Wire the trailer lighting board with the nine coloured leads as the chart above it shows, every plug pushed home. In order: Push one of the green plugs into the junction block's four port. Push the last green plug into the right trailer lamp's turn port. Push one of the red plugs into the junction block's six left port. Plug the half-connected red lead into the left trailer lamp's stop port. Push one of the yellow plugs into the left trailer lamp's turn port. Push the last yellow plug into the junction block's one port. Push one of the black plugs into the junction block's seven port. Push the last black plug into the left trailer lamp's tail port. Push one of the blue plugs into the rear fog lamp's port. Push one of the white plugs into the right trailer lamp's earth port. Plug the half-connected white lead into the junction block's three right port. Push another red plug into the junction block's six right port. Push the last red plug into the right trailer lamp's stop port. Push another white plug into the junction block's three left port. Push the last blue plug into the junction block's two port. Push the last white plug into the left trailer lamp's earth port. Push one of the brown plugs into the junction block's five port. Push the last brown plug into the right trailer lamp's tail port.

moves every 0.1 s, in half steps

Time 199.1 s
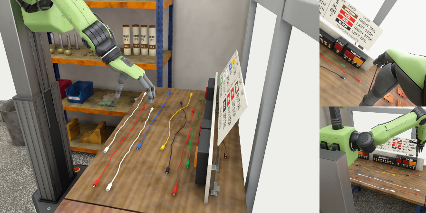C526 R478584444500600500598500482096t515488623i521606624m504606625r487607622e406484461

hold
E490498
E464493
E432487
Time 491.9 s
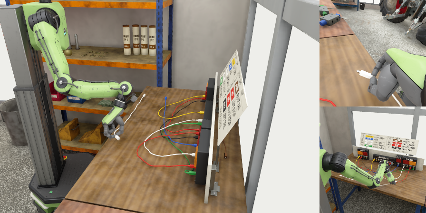C526 R452655492521595476413507451000t517538606i519554608m506545563r490543555e392607530

R537480498514476510500
R521492499512486511500
R508500499506494506500
hold
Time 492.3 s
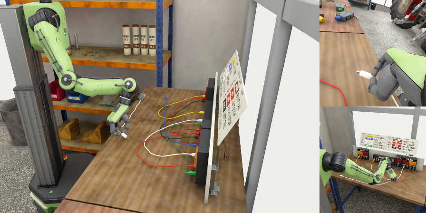C526 R458653492518598487419507441000t517538606i519554608m506545563r490543555e398604531

hold
R500500500500500500500
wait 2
B504500507
B512500521
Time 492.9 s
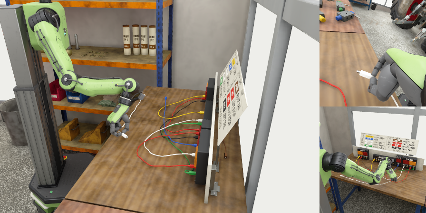C526 R458653493518598487420507441000t517538606i519554608m506545563r490543555e399604531

R503500503 B521501537
B528501550
B534502560
R501498504 B538502568
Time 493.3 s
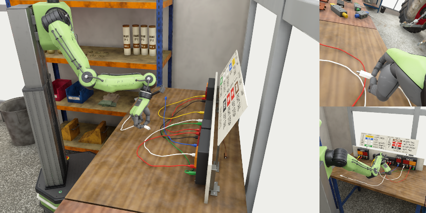C526 R486653513520598490429507430000t517538606i519554608m506545563r490543555e421604543

B541503573
B542503573
B541503572
B537502566
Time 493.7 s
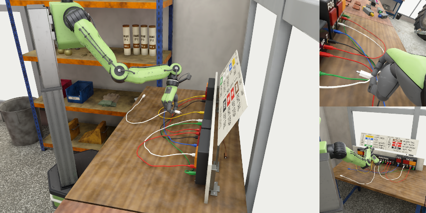C526 R522653552521598495445507417000t517538606i519554608m506545563r490543555e452604566

B532502558
R496498498 B527501547
B519501534
B511501519
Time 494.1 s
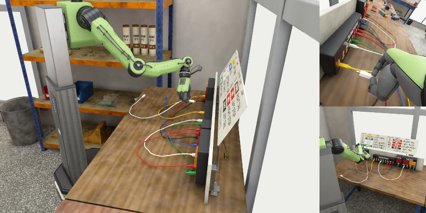C526 R541653581522598497458507410000t517538606i519554608m506545563r490543555e470604586

R499498496
hold
hold
hold
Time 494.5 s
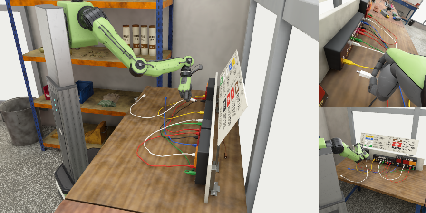C526 R542652583522598498459507409000t517538606i519554608m506545563r490543555e471604587

hold
hold
hold
hold
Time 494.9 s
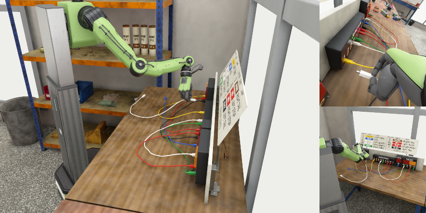C526 R542653583522598498459507409000t517538606i519554608m506545563r490543555e471604587

R495500485497500504500
R490502468493500507500
R486504445491502506500
R483508428486504508500
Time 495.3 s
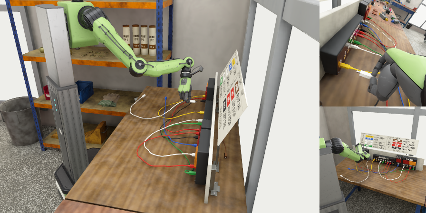C526 R540653577518598493458502409000t517538606i519554608m506545563r490543555e471603584

R483516416487502506500
R487522414487500504500
R494532420490496500500
R504538432493490495500
